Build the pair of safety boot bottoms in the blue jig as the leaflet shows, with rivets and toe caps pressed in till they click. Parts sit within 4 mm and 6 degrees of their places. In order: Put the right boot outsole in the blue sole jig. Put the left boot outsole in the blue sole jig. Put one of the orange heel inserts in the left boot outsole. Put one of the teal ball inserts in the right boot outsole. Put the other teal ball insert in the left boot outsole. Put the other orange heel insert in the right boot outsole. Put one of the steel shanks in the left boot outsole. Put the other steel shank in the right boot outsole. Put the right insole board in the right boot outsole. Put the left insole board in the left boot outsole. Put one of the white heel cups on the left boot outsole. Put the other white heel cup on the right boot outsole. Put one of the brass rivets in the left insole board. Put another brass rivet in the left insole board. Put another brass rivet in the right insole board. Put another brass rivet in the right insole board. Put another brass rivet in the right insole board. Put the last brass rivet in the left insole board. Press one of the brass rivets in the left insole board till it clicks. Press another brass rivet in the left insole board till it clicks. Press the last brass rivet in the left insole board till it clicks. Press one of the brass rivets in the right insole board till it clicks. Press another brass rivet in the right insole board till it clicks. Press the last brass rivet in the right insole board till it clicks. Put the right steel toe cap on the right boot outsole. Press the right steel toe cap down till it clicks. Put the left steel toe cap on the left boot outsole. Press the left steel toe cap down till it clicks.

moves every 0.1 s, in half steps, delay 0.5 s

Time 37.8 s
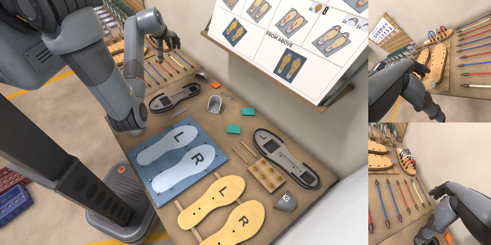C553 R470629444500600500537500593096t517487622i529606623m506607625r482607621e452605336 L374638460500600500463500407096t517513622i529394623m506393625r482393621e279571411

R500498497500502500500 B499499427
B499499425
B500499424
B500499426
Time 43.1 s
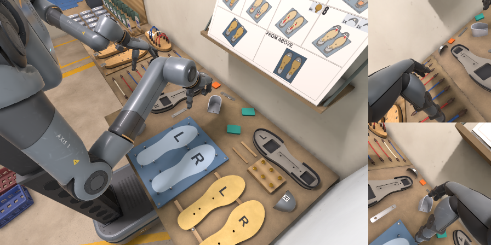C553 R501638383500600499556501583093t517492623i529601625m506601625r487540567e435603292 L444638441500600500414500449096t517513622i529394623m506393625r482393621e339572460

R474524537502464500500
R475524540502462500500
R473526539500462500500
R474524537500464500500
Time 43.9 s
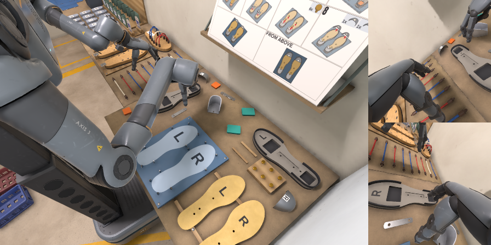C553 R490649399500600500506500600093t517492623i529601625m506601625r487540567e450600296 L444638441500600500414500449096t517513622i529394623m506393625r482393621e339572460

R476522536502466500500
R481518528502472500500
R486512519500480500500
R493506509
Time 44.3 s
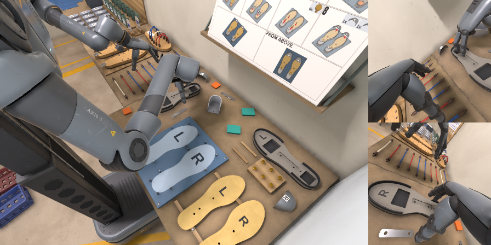C553 R484655408500600499475501597093t517492623i529601625m506601625r487540567e457598304 L444638441500600500414500449096t517513622i529394623m506393625r482393621e339572460

hold
hold
R498500498
R491504493
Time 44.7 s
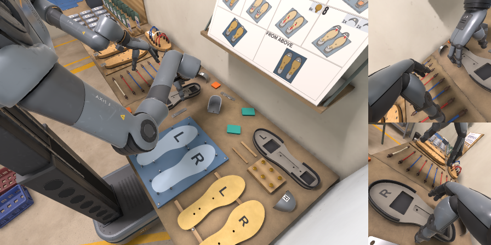C553 R479659415500600500455500589093t517492623i529601625m506601625r487540567e462596313 L444638441500600500414500449096t517513622i529394623m506393625r482393621e339572460

R483510488
R479522486
R479530488502502500500
R487532492
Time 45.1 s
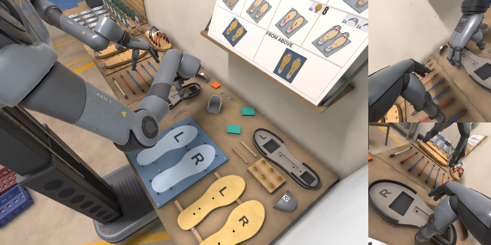C553 R478660416500600499451501587093t517492623i529601625m506601625r487540567e463595315 L444638441500600500414500449096t517513622i529394623m506393625r482393621e339572460

R496526498
R500514500
hold
hold
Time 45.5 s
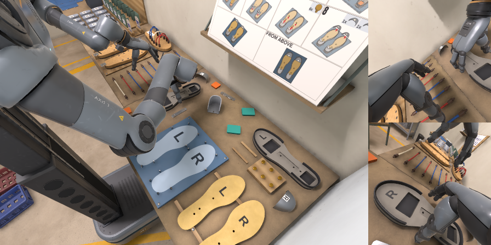C553 R475664413500600499452501588093t517492623i529601625m506601625r487540567e461597313 L444638441500600500414500449096t517513622i529394623m506393625r482393621e339572460

hold
Rt500506500i500495500m500495500
hold
Rt500506500i500496500m500495500
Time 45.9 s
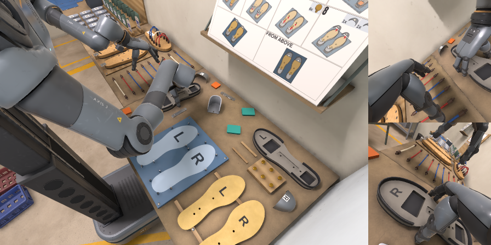C553 R474668413500600500452500588093t517492623i529601625m506601625r487540567e459598313 L444638441500600500414500449096t517513622i529394623m506393625r482393621e339572460

Rt500505500i500496500m500495500
Rt500506500i500496500m500495500
Rt500506500i500496500m500495500
Rt500501500i500501500m500495500
Rm500495500
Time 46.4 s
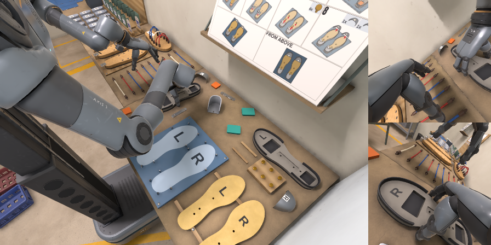C553 R474668413500600500452500588084t517497624i528597625m506598625r487540567e459598313 L444638441500600500414500449096t517513622i529394623m506393625r482393621e339572460

Rm500499500
Rt501518500i499491501m500493499r500500499
Rt502535497i499483501m500486498r500500497
Rt503547492i498476500m500479496
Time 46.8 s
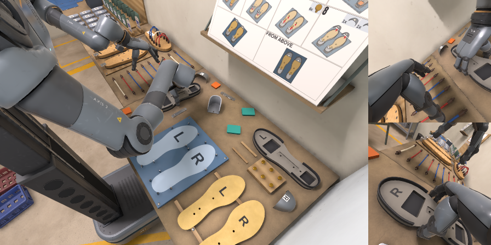C553 R474668413500600500452500588075t517501623i528595625m506592625r487540567e459598313 L444638441500600500414500449096t517513622i529394623m506393625r482393621e339572460

Rm500479496r500500497
Rt504545491i498475499m500477496r500500497
Rr500500497
Rr500500497
hold
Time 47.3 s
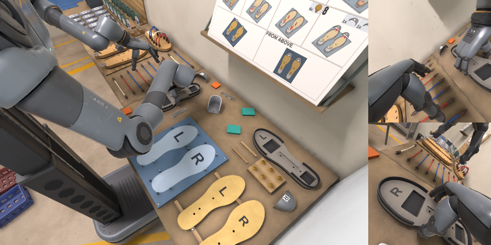C553 R474668413500600500452500588072t517503623i528594625m506589624r487540566e459598313 L444638441500600500414500449096t517513622i529394623m506393625r482393621e339572460

R500492500r500501497
R500480500
R501462494500506500500
R504444482500516500500t506545491r500501498e488506466
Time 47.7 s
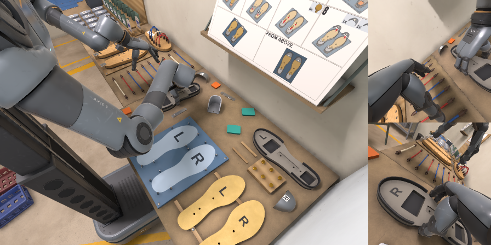C553 R474668413500600500452500588069t515505624i528594625m506589624r487540561e459598313 L444638441500600500414500449096t517513622i529394623m506393625r482393621e339572460

R505444472500526500500
R506462466500532500500
R506478462500536500500
R506486462500536500500
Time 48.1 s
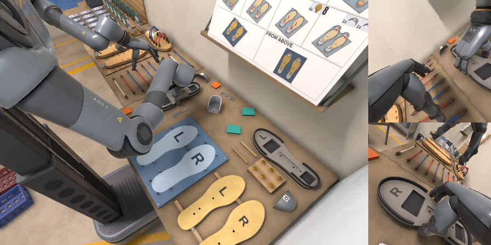C553 R474666413500600500452500588069t515505624i528594625m506589624r487541558e459598312 L444638441500600500414500449096t517513622i529394623m506393625r482393621e339572460

R508488465500536500500
R508488465500536500500
R506488464500536500500
R506490462500536500500
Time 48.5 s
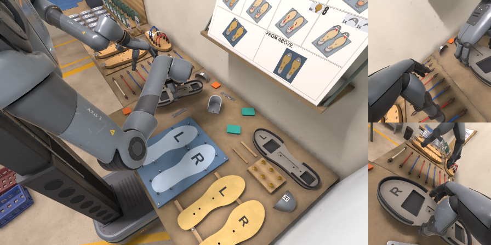C553 R475656408500600500469500595070t516505624i528594625m506589624r486542556e455599303 L444638441500600500414500449096t517513622i529394623m506393625r482393621e339572460

R506490462500536500500
R506490464498536500500
R508490465498536500500
R506490464500536500500
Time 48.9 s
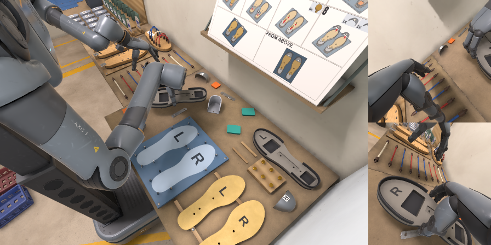C553 R476653400500600500496500600069t517505624i528594625m506589624r486542556e445602294 L444638441500600500414500449096t517513622i529394623m506393625r482393621e339572460

R506492462500538500500
R506492462500536500500
R506494462498536500500e437500505
R508492465498536500500
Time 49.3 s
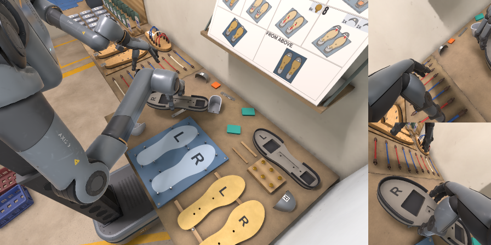C553 R478651391500600500524500597069t517505624i528594625m506589624r486542556e433603289 L444638441500600500414500449096t517513622i529394623m506393625r482393621e339572460

R506494464500536500500e456494501
R506494464500536498500e473492489
R506494464500536500500e473492493
R506496462500536500500e477492493
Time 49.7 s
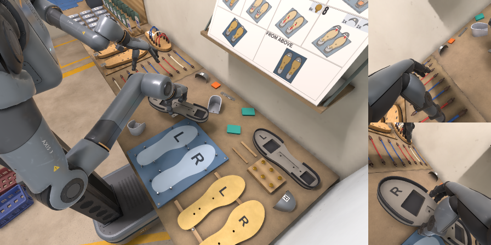C553 R479650384499600500547500588069t517505624i528594625m506588624r486542556e420603287 L444638441500600500414500449096t517513622i529394623m506393625r482393621e339572460

R506496462498536500500e483494492
R506496464498536500500e491494487
R506496464500536500500e491494491
R508498465500536500500e484494496
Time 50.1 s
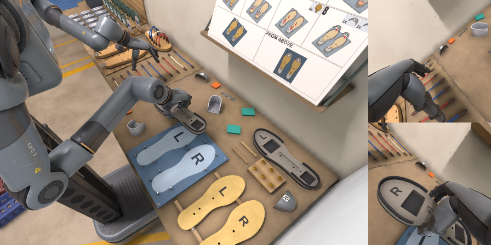C553 R481648376500600500572500570069t517505624i528594625m506588624r486542556e410602287 L444638441500600500414500449096t517513622i529394623m506393625r482393621e339572460

R508498465500536500500e492496495
R506498464500536500500e490498497
R506498462500536500500e492498499
R506498462500536500500e500498496
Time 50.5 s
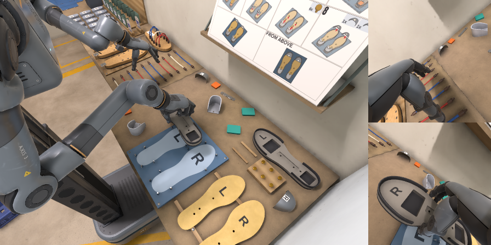C553 R482648368499600500587501550069t517505624i528594625m506588624r486542556e406600285 L444638441500600500414500449096t517513622i529394623m506393625r482393621e339572460

R506500464498536500500e498498502
R506500464498536500500e502500500
R506500464500536500500e506500499
R506502464500536500500e504502502
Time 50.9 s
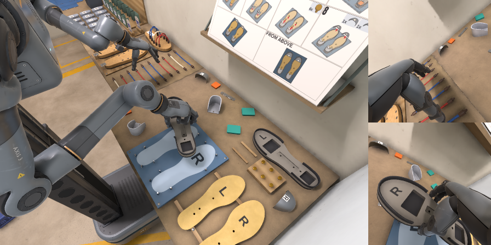C553 R484648360499600500597500524069t517505624i528594625m506588624r486542556e403599284 L444638441500600500414500449096t517513622i529394623m506393625r482393621e339572460

R506502464500536500500e510502499
R506502464500536500500e508504503
R508502463500536500500e498504514
R506504464500536502500e507504509
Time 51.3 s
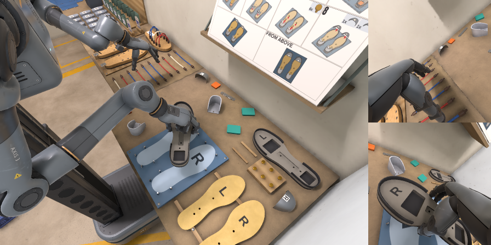C553 R485648351500600500600500493069t517505624i528594625m506588624r486542556e403599284 L444638441500600500414500449096t517513622i529394623m506393625r482393621e339571460

R506504464500536502500e514504504
R508504463498536500500e509504507
R506504464498536500500e516504502
R506502464500538500500e514504504
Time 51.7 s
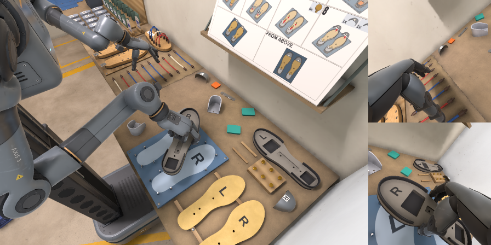C553 R487649343500600500594500466069t517505624i528594625m506588624r486542556e404599284 L444638441500600500414500449096t517513622i529394623m506393625r482393621e339572460

R506508464500536500500e509506509
R506516466500534500500e514504504
R505522472500528500500e516504500
R504526486500514500500e510502501
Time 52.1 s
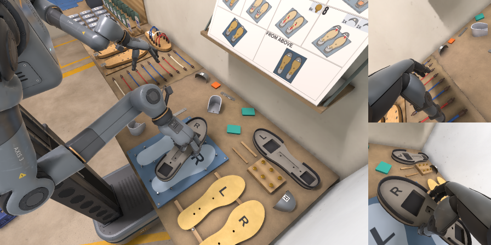C553 R488650335499600500581501441069t517505624i528594625m506588624r486542556e405600285 L444638441500600500414500449096t517513622i529394623m506393625r482393621e339572460

R500520496500504500500
hold
R498500500
hold
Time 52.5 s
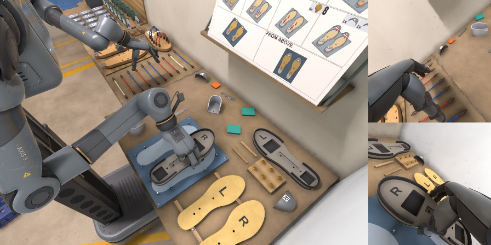C553 R490652328500600500562500421069t517505624i528594625m506588624r486542556e408601286 L444638441500600500414500449096t517513622i529394623m506393625r482393621e339572460

hold
R500510498
R498522498498500502500
R496530500
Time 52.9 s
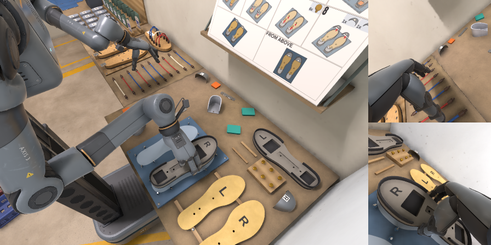C553 R490656326499600500556501417069t517505624i528594625m506588624r486542556e409601286 L444638441500600500414500449096t517513622i529394623m506393625r482393621e339572460

R496532500
R498526500
R500516500
hold
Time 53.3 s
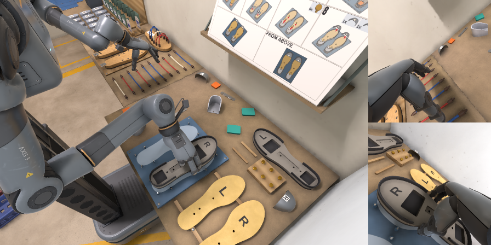C553 R490657325499600500556501417069t517505624i528594625m506588624r486542556e409601286 L444638441500600500414500449096t517513622i529394623m506393625r482393621e339572460

hold
hold
R500502500t503524499i499488501m500489499
Rt501500500i500499500m500499500
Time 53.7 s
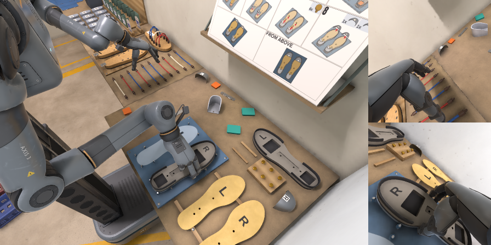C553 R489664325499600499556500417069t517505624i528594625m506588624r486542556e410602287 L444638441500600500414500449096t517513622i529394623m506393625r482393621e339572460

Rt500499500i500501500m500501500
Rt500499500i500501500m500501500
Rt500499500i500502500m500502500
Rt500499500i500502500m500503500
Rt500491500i501506500m500509500r500499504
Rt500492500i500504501r500498506
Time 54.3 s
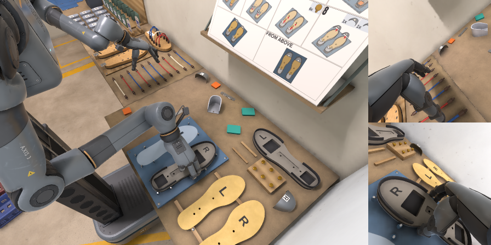C553 R489665325499600499556500417071t517504624i528594625m506589625r486542556e410602287 L444638441500600500414500449096t517513622i529394623m506393625r482393621e339572460

Rt500496500i500503500m500505500r500498507
Ri500498500r500499506
Ri500497500r500500504
Rr500500503
hold
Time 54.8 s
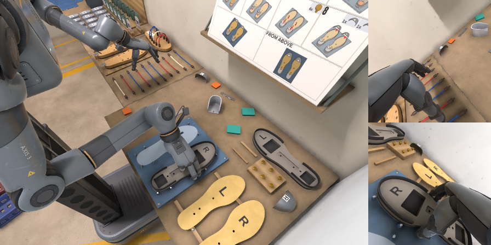C553 R489665325499600499556500417086t517496624i529601625m506596625r487541558e410602287 L444638441500600500414500449096t517513622i529394623m506393625r482393621e339572460

hold
R500486500
R504472498500498500500
R518454498500490500500
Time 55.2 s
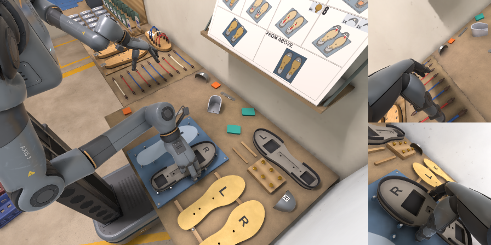C553 R489665325499600499556500417088t517494624i528599625m506599625r487540566e410602287 L444638441500600500414500449096t517513622i529394623m506393625r482393621e339572460

R530444499500484500500e522496480
R522462500500488500500
R508488499
hold
hold
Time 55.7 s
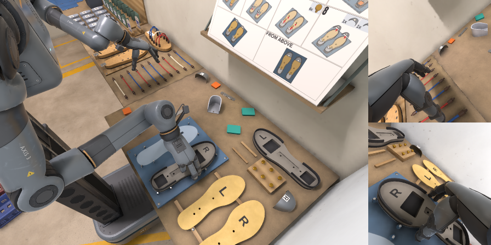C553 R490662325499600499557500418088t517494624i528598625m506599625r487540567e409602287 L444638441500600500414500449096t517513622i529394623m506393625r482393621e339572460

R530490501500486500500t500502500i500498500m500497500
R562480501500470500500t500504500i500496500m500495500
R574480500500464500500i500496500
R575484498500464500500t500501500i500500499m500499500
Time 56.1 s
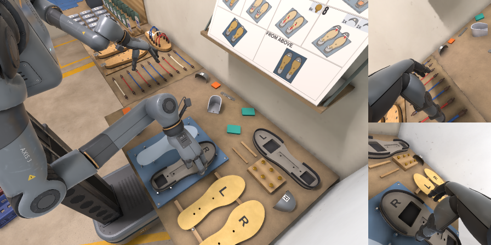C553 R494655325499600499563500422088t517494624i528598625m506599625r487540567e412601284 L444638441500600500414500449096t517513622i529394623m506393625r482393621e339572460

R570486500502466500500t500508501i500496500m500495500r500500499
R570488500502466498500t500500499i500499500m500499500r500501500e551486472
R570490500500464498500t500505501i500496501m500497500
R572492500500464498500t500498499i500501500m500502500r500500501
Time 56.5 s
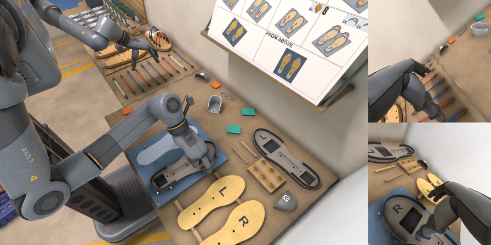C553 R500652325499600499571500430083t517496624i528596625m506596625r487540567e417601282 L444638441500600500414500449096t517513622i529394623m506393625r482393621e339572460

R572494500502464500500
R573496498500464500500
R571498498500464498500
R570500500502464498500t500499500
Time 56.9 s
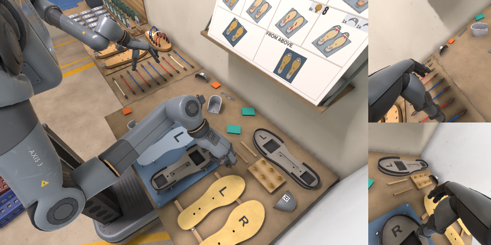C553 R517650325499600499587501451074t517502624i528593625m506592625r487540566e428599277 L444638441500600500414500449096t517513622i529394623m506393625r482393621e339572460

R570502500502464500500
R570504500500466500500
R572508500500466498500e561470499
R572510500500464498500e562466503
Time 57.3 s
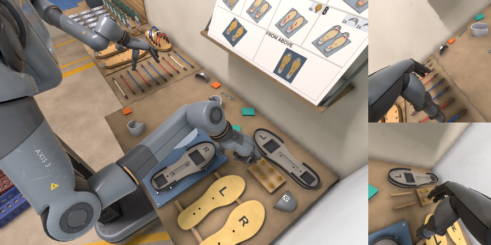C553 R533648325499600499597501477076t517500624i528593625m506594625r487540567e439595273 L444638441500600500414500449096t517513622i529394623m506393625r482393621e339572460

R570510500500464500500
R570512500502464500500
R570514500502464500500
R570516500500466500500
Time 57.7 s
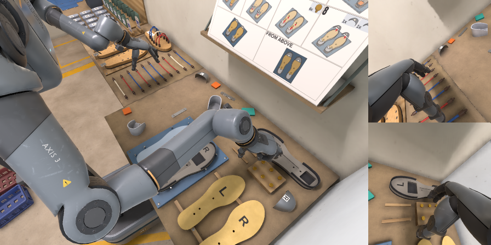C553 R548649325499600499600501504078t517499624i528594625m506594625r487540567e451590272 L444638441500600500414500449096t517513622i529394623m506393625r482393621e339572460

R566524499500468500500
R558530501500472500500
R536530502500482498500
R512526499500492498500
